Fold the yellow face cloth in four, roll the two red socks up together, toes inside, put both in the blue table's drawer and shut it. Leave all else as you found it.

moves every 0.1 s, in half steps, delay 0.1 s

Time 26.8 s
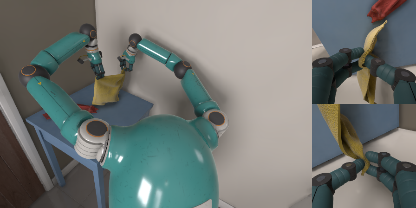C537 R468617492473590535431457557000t500493642i512510646m488508645e549586443 L438614448511599510427501568000t500506643i512493645m488493645e401587381

R472470483510468503500i500486494m500488495 L502464446504464495500
R473488473510472503500t500514493 L498484439502466494500
R470504463510476501500 L495502431501470496500
R468516454508478501500 L491514430501474496500
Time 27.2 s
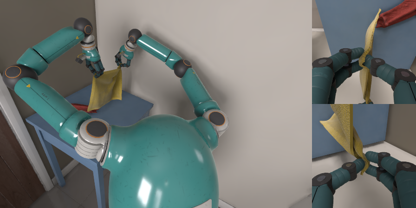C537 R461610487463586534419452534000t500493642i512510646m488508645e549585443 L438607434511598517410502544000t500506643i512493645m488493645e395584366

R471520451506480502500i500485494 L491518434501478496500
R484514470504488501500 L496512459501488498500i500512494
R497506491m500488494e504494499 L498504487500496500500
Rt500515492i500485493e503492499
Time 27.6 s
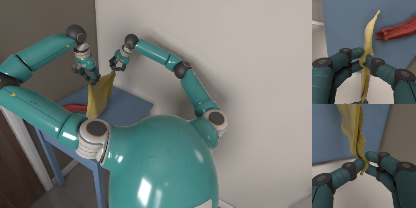C537 R456613478458585533416450523000t500493643i512510646m488508645e550586443 L437609423510597520405503532000t500506643i512493645m488493645e392584357

hold
hold
hold
hold
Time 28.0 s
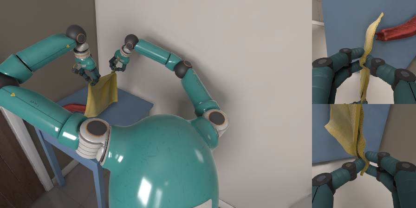C537 R456613478459585533416450523000t500493643i512510646m488508645e550585443 L437610423510598520405503532000t500506643i512493645m488493645e392584357

hold
hold
hold
R518514495492500487500 L521516492494500498500
